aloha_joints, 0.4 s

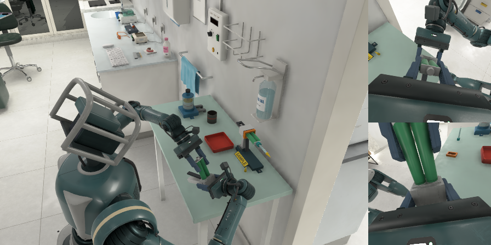R joints 40 17 -27 91 -84 92 -63, 437 -4 100, -28 86 -43, 94 34 6, 58. L joints 84 43 -72 122 -97 59 9, 427 6 184, 29 -66 -69, -94 -35 -6, 42. Torso joints 350. Base. Camera -26 -764 1000, 37 74 -56, 89 -46 -3
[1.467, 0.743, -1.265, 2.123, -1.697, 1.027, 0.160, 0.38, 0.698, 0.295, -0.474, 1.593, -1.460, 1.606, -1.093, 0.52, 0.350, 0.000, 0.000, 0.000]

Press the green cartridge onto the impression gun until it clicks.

[1.468, 0.745, -1.263, 2.124, -1.694, 1.029, 0.160, 0.60, 0.695, 0.297, -0.470, 1.590, -1.458, 1.607, -1.098, 0.43, 0.350, 0.000, 0.000, 0.000]
